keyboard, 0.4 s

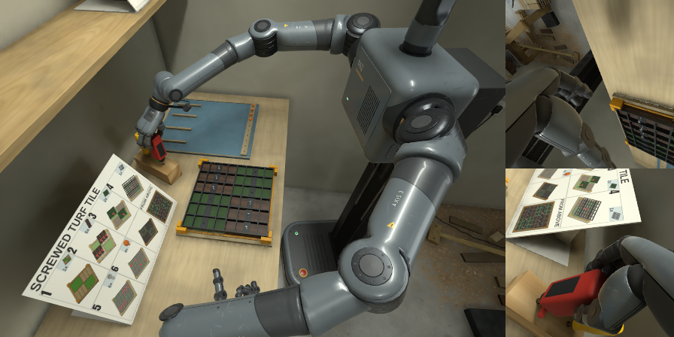R -368 668 680, -23 97 13, -51 0 -86, 35, tips 16 21 124, 26 72 125, 6 73 124, -13 41 60. L -48 690 192, -1 24 97, -77 -63 14, 94, tips 17 8 123, 29 -101 125, 6 -103 125, -13 -40 67. Base. Camera 1726, 0 77 63, 100 0 0

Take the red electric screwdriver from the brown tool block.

R> r27 x15 ring 0 1 -3
